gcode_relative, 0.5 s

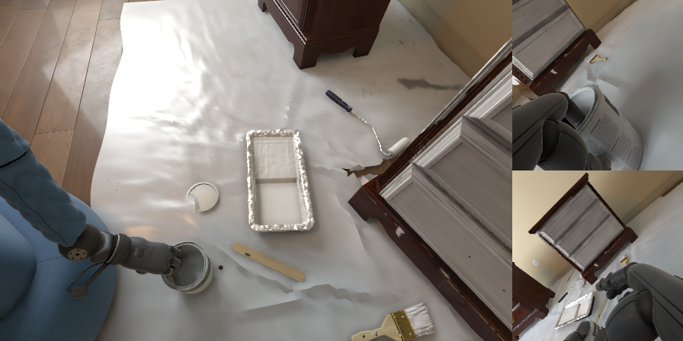R 432 -79 370, -55 81 -20, 84 53 -13, 96, tips 17 -13 122, 29 106 123, 6 107 125, -18 107 121. L 329 296 78, 14 8 -99, -85 -50 -16, 0, tips 17 -34 122, 24 -49 124, 6 -49 122, -13 -54 121. Camera 552 329 761, -26 43 -87, 83 56 3

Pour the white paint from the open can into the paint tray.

T2 G91 G1 X0.0 Y-0.2 Z9.4
